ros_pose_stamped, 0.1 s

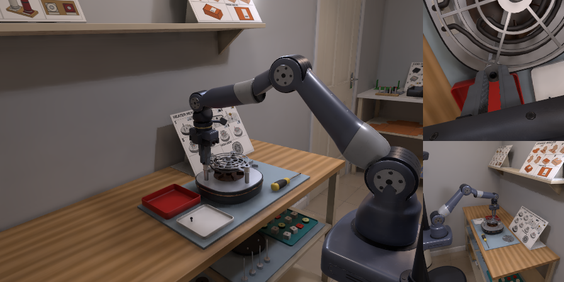R 654 82 151, 1 0 -100, -100 1 -1, 16. Base. Camera -108 803 571, 67 -67 -31, -72 -69 -5
pose: {position: {x: 0.6541, y: 0.0824, z: 0.1510}, orientation: {x: -0.703, y: 0.711, z: -0.004, w: 0.002}}
gripper: {position: 0.0156}
base: {forward: 0.0000, left: 0.0000, turn_left: 0.000}

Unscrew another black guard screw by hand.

pose: {position: {x: 0.6540, y: 0.0821, z: 0.1514}, orientation: {x: -0.502, y: 0.865, z: -0.006, w: 0.002}}
base: {forward: 0.0001, left: 0.0001, turn_left: 0.000}
